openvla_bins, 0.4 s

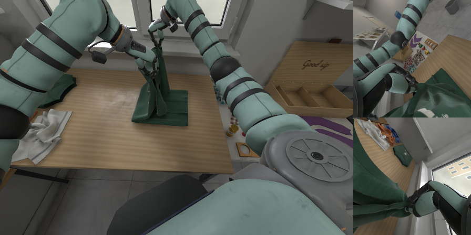R -90 -337 549, -4 41 91, -96 -26 8, 0, tips 12 31 104, 18 39 104, 3 40 106. L -94 -149 413, -4 44 90, -99 12 -10, 0, tips 13 -35 105, 18 -46 105, 3 -43 106. Base. Head -26 49. Camera 1384, 4 -59 -81

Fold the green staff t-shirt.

112 128 128 129 127 127 0 128 128 128 128 128 128 128 128 128 113 127 128 128 127 127 0 128 128 128 128 128 128 128 128 128 121 117 126 128 128
